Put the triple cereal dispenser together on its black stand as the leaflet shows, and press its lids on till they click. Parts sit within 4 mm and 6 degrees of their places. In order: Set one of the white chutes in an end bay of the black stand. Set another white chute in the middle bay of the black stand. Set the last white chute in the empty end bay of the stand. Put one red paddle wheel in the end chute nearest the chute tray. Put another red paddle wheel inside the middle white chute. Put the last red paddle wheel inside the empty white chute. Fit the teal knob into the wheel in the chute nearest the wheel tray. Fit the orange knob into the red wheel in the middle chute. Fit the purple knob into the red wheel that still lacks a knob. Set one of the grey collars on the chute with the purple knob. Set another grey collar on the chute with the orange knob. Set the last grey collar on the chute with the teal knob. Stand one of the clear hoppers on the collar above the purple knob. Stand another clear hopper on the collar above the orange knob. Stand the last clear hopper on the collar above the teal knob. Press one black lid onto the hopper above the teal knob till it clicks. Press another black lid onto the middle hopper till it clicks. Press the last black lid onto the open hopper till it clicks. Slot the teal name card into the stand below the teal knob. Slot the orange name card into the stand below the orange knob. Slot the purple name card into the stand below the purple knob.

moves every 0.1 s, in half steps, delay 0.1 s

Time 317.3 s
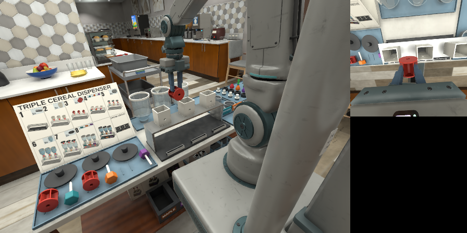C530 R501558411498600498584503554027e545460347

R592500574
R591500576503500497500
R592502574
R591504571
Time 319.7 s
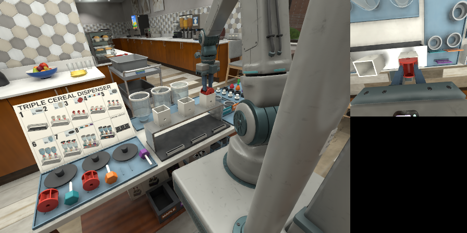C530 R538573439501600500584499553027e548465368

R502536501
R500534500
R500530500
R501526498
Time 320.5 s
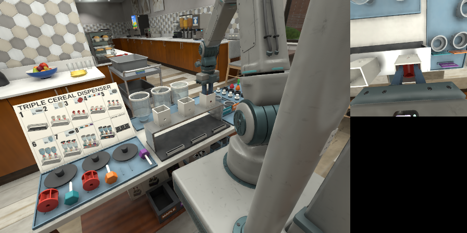C530 R538583439501600500584499554027e548467374

R500502500500500500510
R500500500500500500505
hold
hold
hold
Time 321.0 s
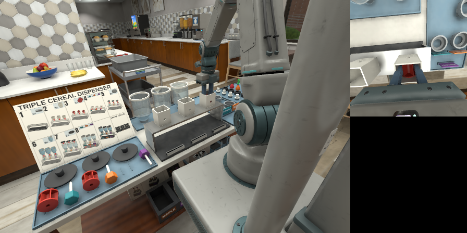C530 R538583439501600500584499554032e548467374

hold
R500476500
R500452500
R494440495
R484448486
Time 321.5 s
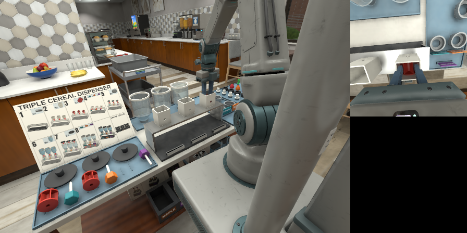C530 R538578439501600500584499554032e549466371

R458460471
R435472454500500500510
R417484437
R410490432
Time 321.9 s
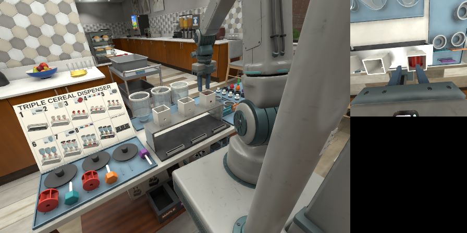C530 R531570434501600500585499553042e547463363

R405494429500500500500
R405496429
R405498427
R405498427500500500500
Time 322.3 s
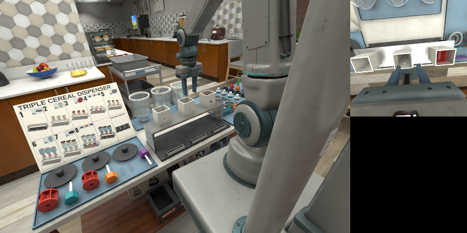C530 R512568420501600501585498553042e544461355

R405500427
R405500429
R405500429
R405500427
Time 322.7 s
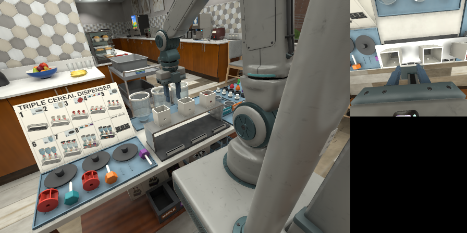C530 R493568406502600501585498553042e541461351

R405500427
R405500427500500500500
R405500429
R405500427
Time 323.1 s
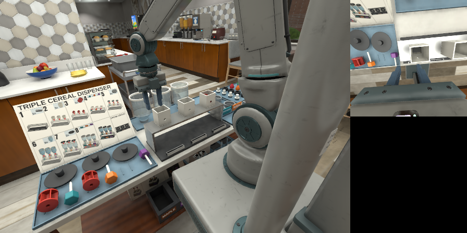C530 R474568391502600501585498553042e535462352

R407500428
R407500428500500500500
R405502429
R405504429
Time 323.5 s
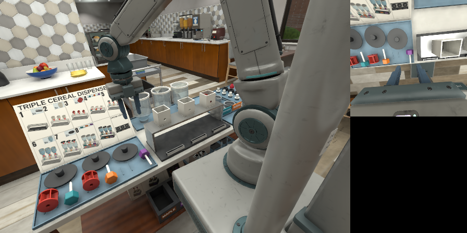C530 R455568377502600502585497553042e525465355

R406510430
R408518431e426536513
R412532432500500500500
R417546437
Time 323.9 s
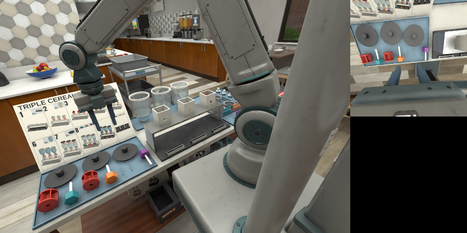C530 R436570363503600502585497553042e511471357

R429558444
R442568454
R456578467
R467586476
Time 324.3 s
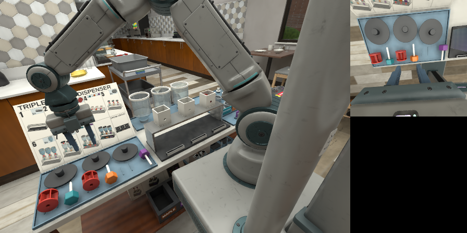C530 R421581352503600502585496553042e495481357

R479590484500500500500
R487588490
R495572496
R499550497
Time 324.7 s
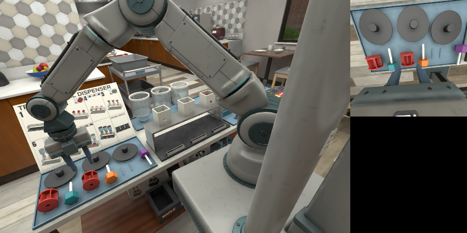C530 R415599348503600502585496553042e484490357

R500524500
hold
hold
hold
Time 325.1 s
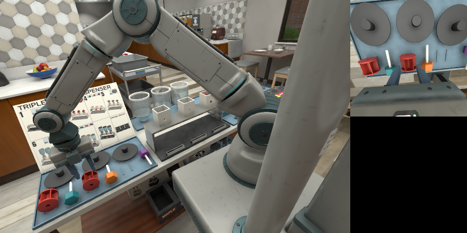C530 R415606348503600502585496553042e481493357

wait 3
R502502501498500505500
R501506503493500510500
R501512503492498512500
R499518502493498510500
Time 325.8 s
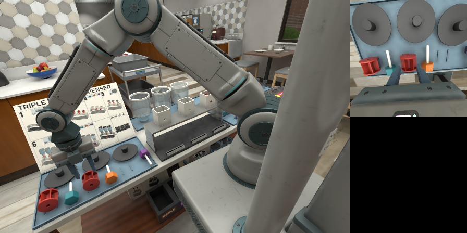C530 R415606348501600501585499553042e483492358

R500528500
R500532500498500504500
R500522500
hold
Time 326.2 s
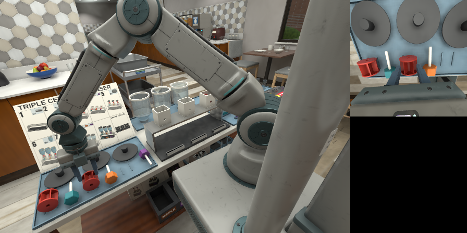C530 R415611348495600497584506554042e482494360

R502500501
R502500501500500500477
hold
hold
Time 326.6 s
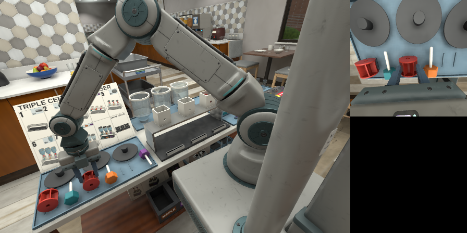C530 R415612348495600497584506554027e482494360

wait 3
R500476500
R500450500e522478505
R503424503
R506414505
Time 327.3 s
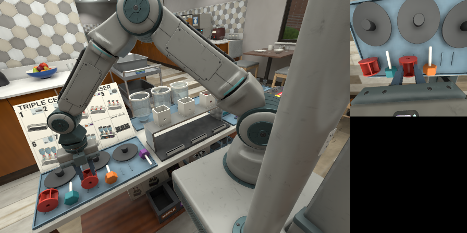C530 R415609348495600497584506554027e484492360

R509408509
R515408511
R523410517
R530414522
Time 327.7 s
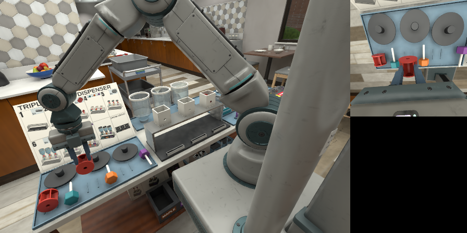C530 R417590350494600497584506554027e493483360

R539418530
R548422539501500498500
R561430549
R571440556
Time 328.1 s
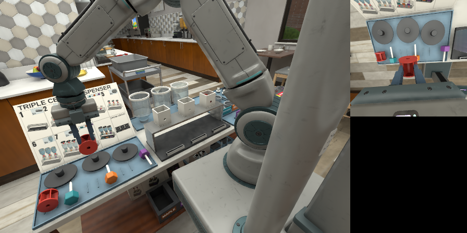C530 R424573355495600497584506554027e505474359

R580452562499500497500
R584464566
R587478569502500496500
R591488571
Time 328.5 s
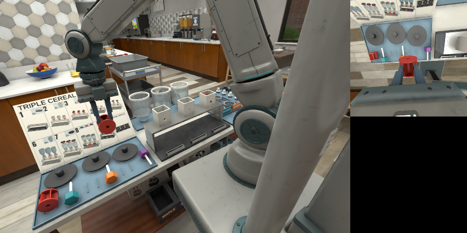C530 R440563367496600497584505554027e521467357

R591492571
R591492571501500498500
R591494571502500496500
R591494571
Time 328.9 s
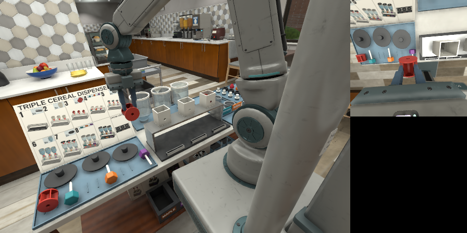C530 R456561379496600498584504554027e532463353

R591494571
R591494571501502498500
R591494571502502496500
R590494573
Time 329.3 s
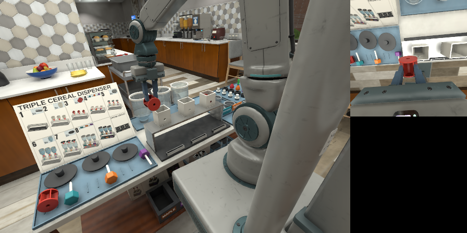C530 R477560395498600498584503554027e540461349

R590494573
R591496571501500498500
R586500567502500496500
R580502562
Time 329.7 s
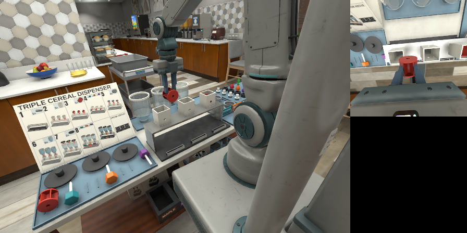C530 R495559410499600498585502553027e543460349

R565508551
R547512536
R524520520
R508524506
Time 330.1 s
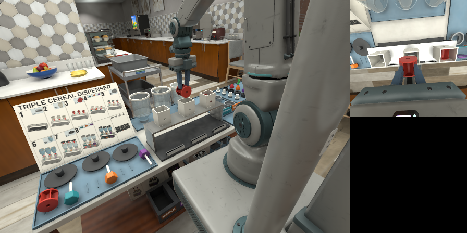C530 R508560420500600499585501553027e545461352

R502518501
hold
hold
hold
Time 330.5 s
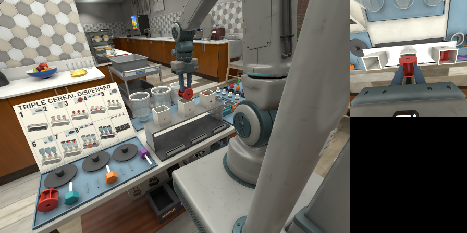C530 R510564421500600499585500553027e544461354

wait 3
R498510504503500499500
R499522506503498499500
R500532504502498501500
R501534503
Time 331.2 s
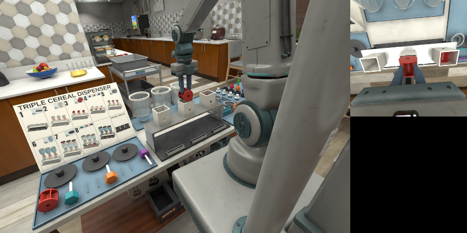C530 R510566421501600500584499554027e544461355

R500534500
R498534499
R500534500
R500534500
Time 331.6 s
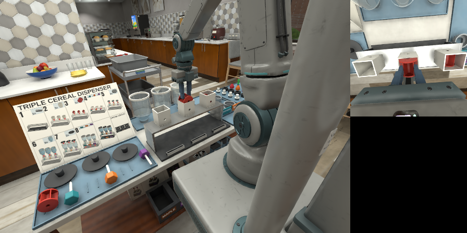C530 R509573421500600500584500554027e543462359

R500534500
R500534500
R500532500
R500526500
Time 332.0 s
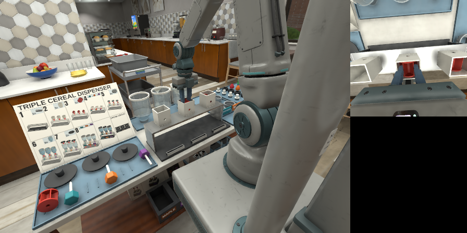C530 R509580421500600500584500554027e542464364

R500516500
hold
hold
R502502501500500500510
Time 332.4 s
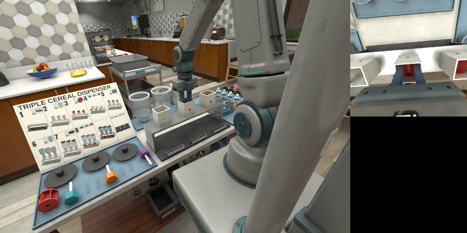C530 R509583421500600500584500554027e541465366

R502500501500500500505
hold
hold
hold
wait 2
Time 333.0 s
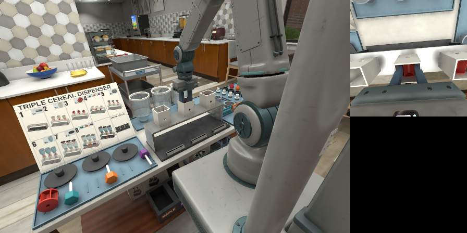C530 R510583422500600500584500554032e541465366

R501476498
R499452497
R494440495
R483448488
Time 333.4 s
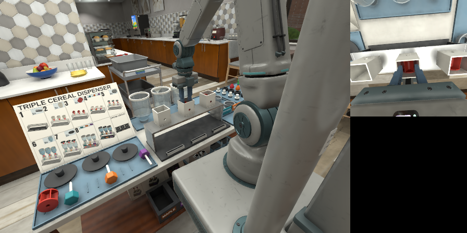C530 R510577421500600500584500554032e542464363

R459462473
R438474453500500500510
R418484437
R410490432499500502500
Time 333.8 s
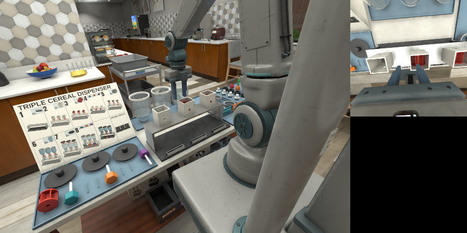C530 R500570415500600501584499554042e542462356

R406494430
R405496427497500501500
R405498427497500501500
R405500429
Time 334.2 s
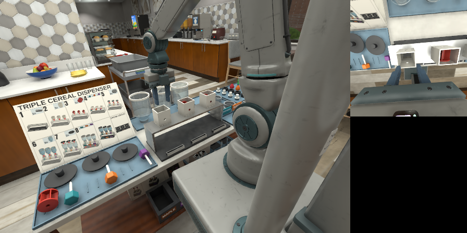C530 R482568400500600500584500554042e538462353

R405500429498500504500e471508516
R405500427
R406500430
R405500427497500501500
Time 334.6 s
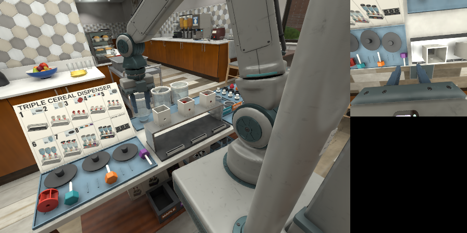C530 R462568386499600499584501554042e532463356

R406500430
R406500430498502504500
R407500428
R407500428
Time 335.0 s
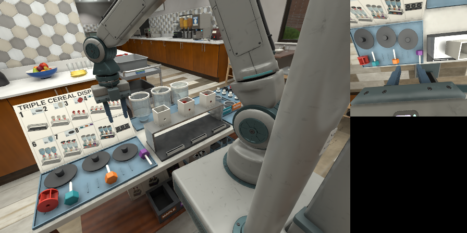C530 R443568372498600499585503553042e521467359

R406500430
R406502430497500501500
R407502428
R407504428498500504500
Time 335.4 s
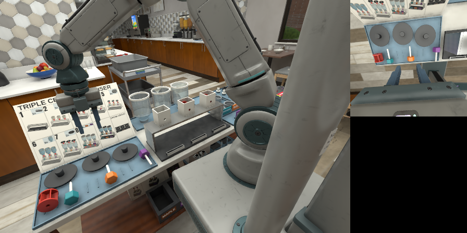C530 R424569358497600498585503553042e507473359

R406510430
R408518431
R411534434499500502500
R417546437e423568481
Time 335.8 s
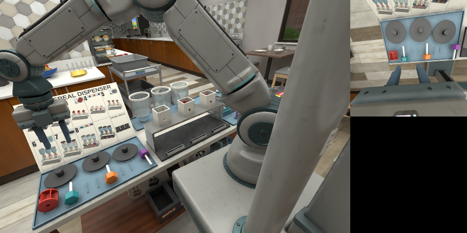C530 R408570346496600498585504553042e492483355

R430560447e431570482
R444568460
R457578468499500502500
R468584475
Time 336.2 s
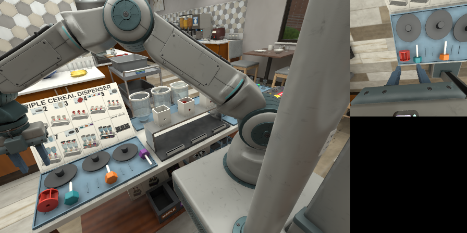C530 R392583334496600497585505553042e477497351

R478590486
R488588492
R495570496
R499548497
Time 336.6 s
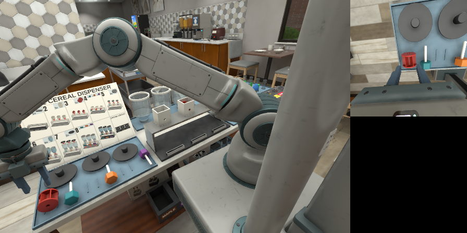C530 R387601331495600497584505553042e470507349

R500524500
hold
hold
hold
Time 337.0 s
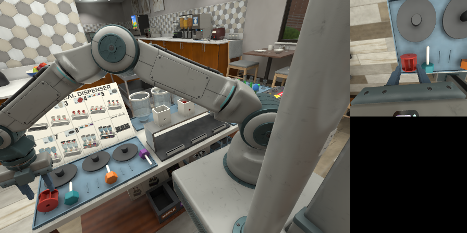C530 R387606330495600497584506553042e468510348

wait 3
R499514502
R499530502
R501536503
R500528500
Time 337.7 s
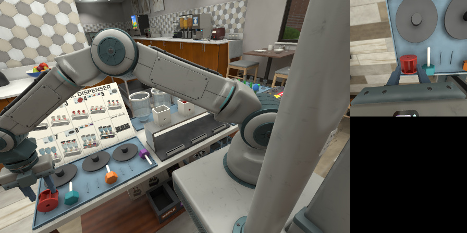C530 R387609331495600497584506553042e467512348

R500516500
R500506500
hold
R502498501499500502478
